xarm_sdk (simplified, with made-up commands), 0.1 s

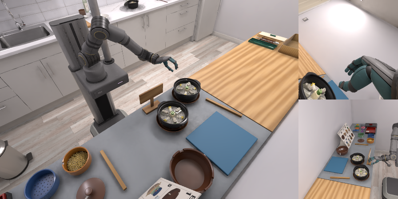R 446 361 182, 72 26 -64, 62 18 77, 29, tips 12 19 105, 17 60 105, 3 60 105. Base. Camera 971 -215 727, -56 40 -72, 62 78 -5
arm.set_servo_cartesian([445.7, 361.5, 181.7, 129.9, -1.5, 108.3])
arm.set_gripper_position(301)
arm.move_thumb(12.5, 19.0, 104.8)
arm.move_index(17.4, 59.9, 104.9)
arm.move_middle(3.2, 60.4, 105.2)
base.move(0.0, 0.0, 0.0)

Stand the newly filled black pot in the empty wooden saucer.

finish()
